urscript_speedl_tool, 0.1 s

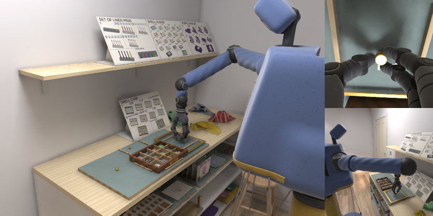R 138 715 1621, -1 100 0, 79 0 -62, 9, tips 0 -17 177, 15 17 178, -15 13 178. Base. Camera 772, 1 30 95, 100 -3 0

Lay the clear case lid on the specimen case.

speedl(in_tool([0.000, 0.000, -0.050, 0.00, 0.00, 0.00]), a=5)
rq_move(255)
set_thumb([0.000, 0.000, 0.000])
set_index([0.000, 0.000, 0.000])
set_middle([0.000, 0.000, 0.000])
set_base([0.000, 0.000, 0.00])
